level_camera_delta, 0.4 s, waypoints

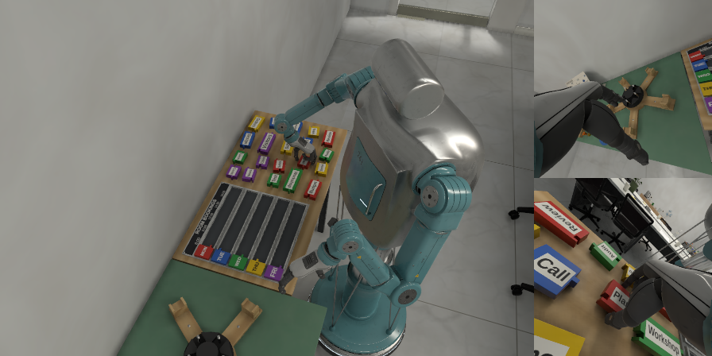R 144 1431 1371, 0 100 0, 92 0 -39, 37, tips 15 10 125, 15 82 126, 6 44 75. L 81 1129 616, 0 100 0, 96 0 29, 96, tips 15 12 123, 21 -106 124, 4 -106 125. Base. Camera 1450, -1 75 66, 100 2 0

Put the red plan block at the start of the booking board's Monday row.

R500500500500500500479t500506500i500491500m500500499 L500500500 B500500500
